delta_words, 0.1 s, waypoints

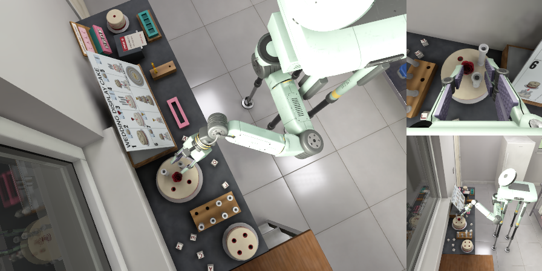R -92 1087 121, -55 71 -44, -62 0 78, 40. Base. Camera 1287, 0 98 21, 100 0 0

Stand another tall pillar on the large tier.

R right 13 up 21 near 43 tipaway 0 B500500500
